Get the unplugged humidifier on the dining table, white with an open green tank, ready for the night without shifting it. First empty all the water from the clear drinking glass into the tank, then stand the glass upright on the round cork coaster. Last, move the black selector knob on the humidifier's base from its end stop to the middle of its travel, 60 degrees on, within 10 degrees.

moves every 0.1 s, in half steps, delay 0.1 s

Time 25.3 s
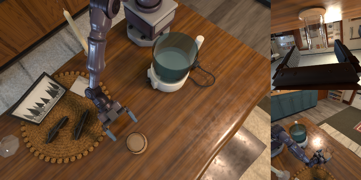C569 R477657268559542431576500565094e470582347

hold
R502502508502502501500
R503506520505504505493
R506512540506508509500
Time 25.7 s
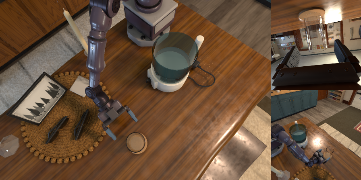C569 R477658269558544431576500565094e470581347

R511518557510512514490
R514522575515514517500
R515524587517516518493
R514524593517518518500
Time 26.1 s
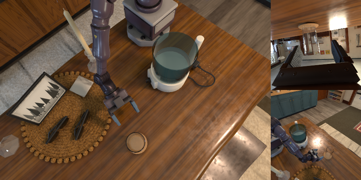C569 R479662283546555430582503557073e472571351

R516524597520518520494e533454516
R516520599521516517500
R517516597523514515494
R516510599524514512500
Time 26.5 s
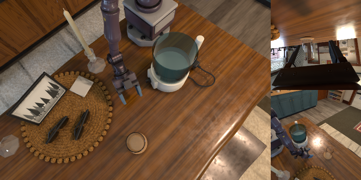C569 R483666305528570435588507546061e478561355

R514504600527512509496
R515498595528510505500
R516500585527508501500
R516516552520506499500
